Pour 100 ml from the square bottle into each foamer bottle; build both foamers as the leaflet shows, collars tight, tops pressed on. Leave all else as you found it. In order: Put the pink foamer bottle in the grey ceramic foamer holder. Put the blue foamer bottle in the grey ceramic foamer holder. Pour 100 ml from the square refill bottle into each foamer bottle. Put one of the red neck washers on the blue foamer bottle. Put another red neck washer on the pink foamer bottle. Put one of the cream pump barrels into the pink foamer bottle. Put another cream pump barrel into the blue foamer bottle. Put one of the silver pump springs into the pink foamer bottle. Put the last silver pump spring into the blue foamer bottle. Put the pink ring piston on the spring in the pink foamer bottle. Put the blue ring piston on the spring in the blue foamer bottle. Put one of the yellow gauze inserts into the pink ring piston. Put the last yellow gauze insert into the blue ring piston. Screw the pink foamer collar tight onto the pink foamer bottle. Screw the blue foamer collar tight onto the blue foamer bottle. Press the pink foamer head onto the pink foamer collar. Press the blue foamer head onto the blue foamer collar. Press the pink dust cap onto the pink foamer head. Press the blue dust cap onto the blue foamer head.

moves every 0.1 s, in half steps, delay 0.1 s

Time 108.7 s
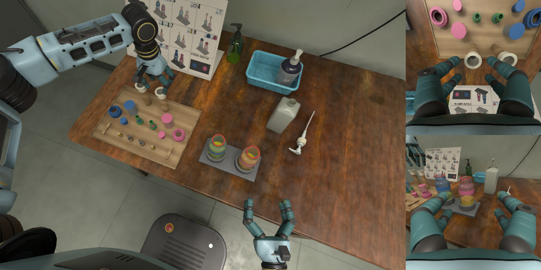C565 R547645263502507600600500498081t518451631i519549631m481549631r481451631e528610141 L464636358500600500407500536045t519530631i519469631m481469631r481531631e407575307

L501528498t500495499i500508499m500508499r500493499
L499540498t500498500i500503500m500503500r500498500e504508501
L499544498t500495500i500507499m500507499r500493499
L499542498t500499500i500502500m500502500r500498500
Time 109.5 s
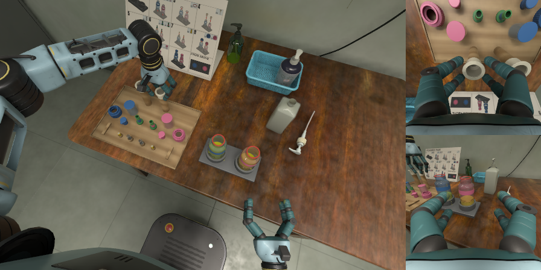C565 R547645263502507600600500498081t518451631i519549631m481549631r481451631e528609141 L464647358500600500407500536035t519526630i519475631m481475631r481526631e408579307

Lt500495500i500506500m500505500r500494500
Lt500489501i500512501m500511501r500488500
Lt500489501i500512500m500511500r500488500
Lt500492500m500509500
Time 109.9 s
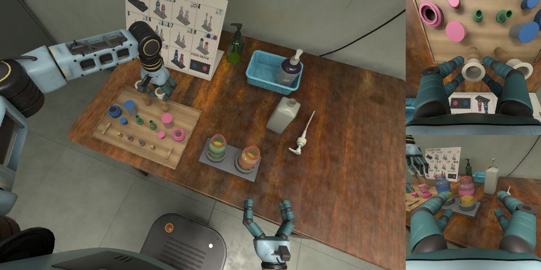C565 R547645263502507600600500498081t518451631i519549631m481549631r481451631e528609141 L464647358500600500407500536022t519519631i519481631m481480631r481519631e408579307

Lt500496499i500507498m500507498r500493498
Lt500496500i500504500m500504500r500496500
Lt500497499i500504499m500503499r500496499
Lt500495498i500508497m500507498r500492497
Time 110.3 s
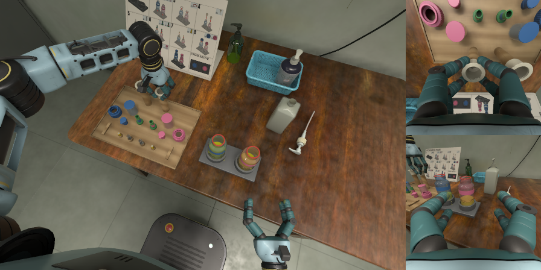C565 R547645263502507600600500498081t518451631i519549631m481549631r481451631e528609141 L464647358500600500407500536010t519513631i519486631m481487631r481513631e408579307

L499496498m500507497
L499476498
L499450498
L499416498
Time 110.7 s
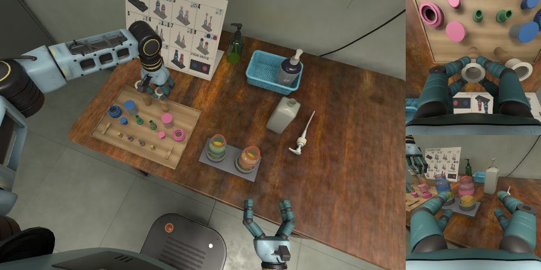C565 R547645263502507600600500498081t518451631i519549631m481549631r481451631e528609141 L464645358500600500407500536008t519512630i519488631m481488630r481512630e408577307

L501392498
L501376498
L505372494e504450499
L525386480498494501500e517450501
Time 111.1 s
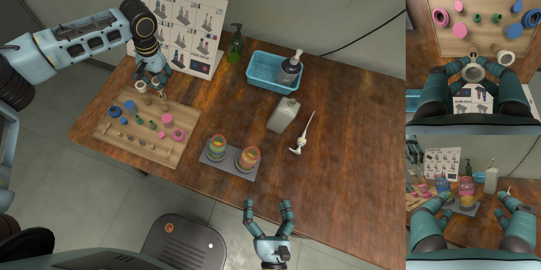C565 R547645263502507600600500498081t518451631i519549631m481549631r481451631e528609141 L464627358500600501407500536008t519512630i519488630m481488630r481512630e407571307

L553408461500490500500
L583440441500484500500
L599466428500480500500
L608480423498478501500
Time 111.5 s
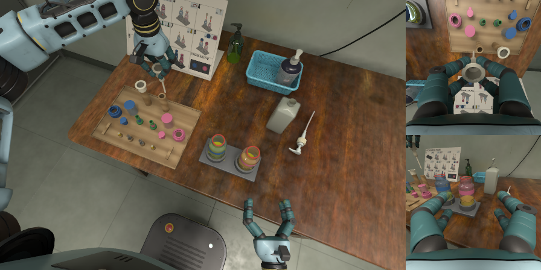C565 R547645263502507600600500498081t518451631i519549631m481549631r481451631e528609141 L473613352500600501404500530008t519512630i519488630m481488630r481512630e412565308

L610486421498478501500e566486505
L610488421500478500500e572488503
L610488421499478498500e577486500
L610488421499478498500e582488496
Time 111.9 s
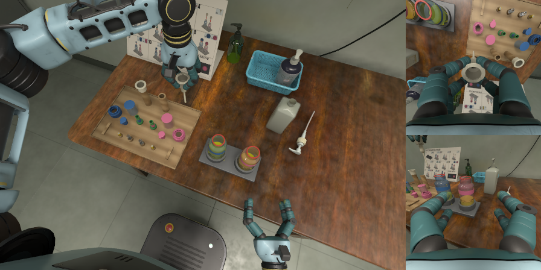C565 R547645263502507600600500498081t518451631i519549631m481549631r481451631e528609141 L492611339499600501401499517008t519512630i519488630m481488630r481512630e424563309

L610488421499478498500e587488490
L610488421499478498500e590492485
L610488421499478498500e594490478
L610488421499478498500
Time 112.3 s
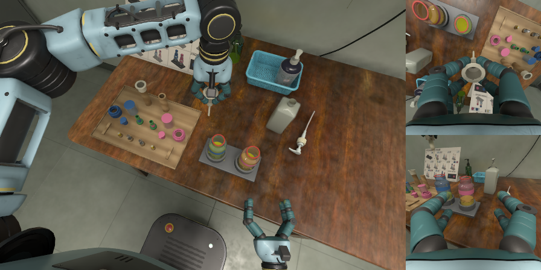C565 R547645263502507600600500498081t518451631i519549631m481549631r481451631e528609141 L512609325499600500400499503008t519512630i519488630m481488630r481512630e440561306

L608490423499478498500
L605490424499480498500
L596492429501480498500
L575502444501486498500
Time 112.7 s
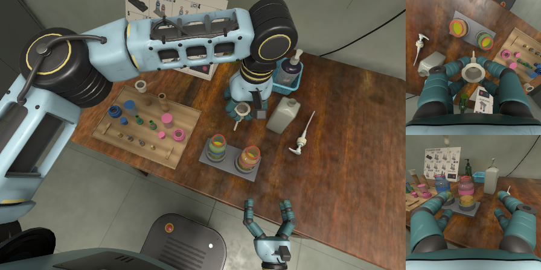C565 R547645263502507600600500498081t518451631i519549631m481549631r481451631e528609141 L530607313499600499400499491008t519512630i519488630m481488630r481512630e458560299

L549514462501490498500
L524516482
hold
hold
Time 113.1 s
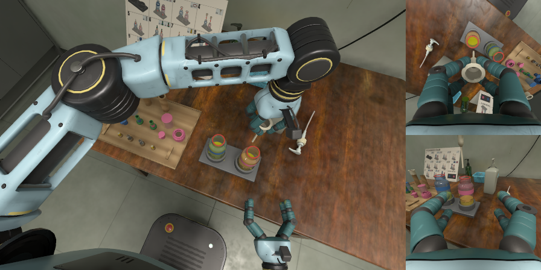C565 R547645263502507600600500498081t518451631i519549631m481549631r481451631e528609141 L539609306500600500401500485008t519512630i519488630m481488630r481512630e464561296

hold
hold
hold
hold
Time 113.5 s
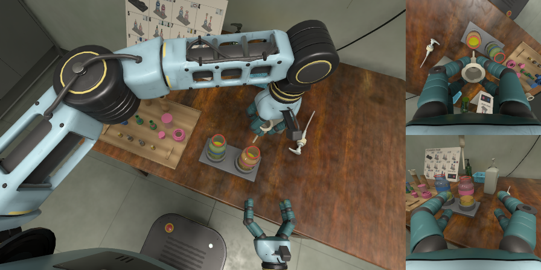C565 R547645263502507600600500498081t518451631i519549631m481549631r481451631e528609141 L539609306500600500401500485008t519512630i519488630m481488630r481512630e464561296

hold
hold
L496500499
hold
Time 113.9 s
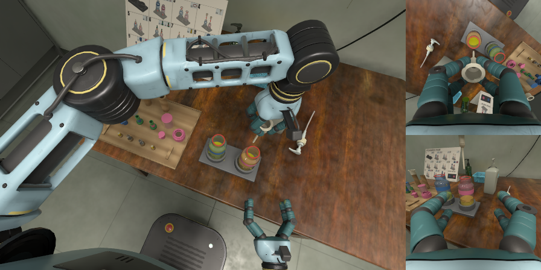C565 R547645263502507600600500498081t518451631i519549631m481549631r481451631e528609141 L539609307500600500401500485008t519512630i519488630m481488630r481512630e464561296

hold
hold
L500502479
L502510460e504496499
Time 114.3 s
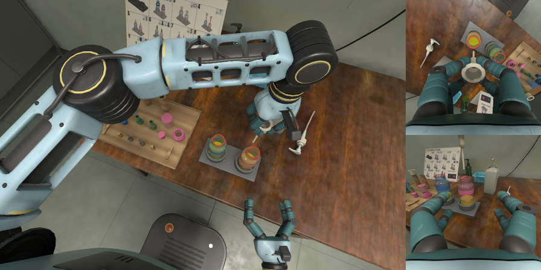C565 R547645263502507600600500498081t518451631i519549631m481549631r481451631e528609141 L539609307500600500401500485008t519512630i519488630m481488630r481512630e463562296

L504532457502500501500e504506499
L501554470507500502500e504516501
L498574488511500501500e501524504
L498580494513500500500
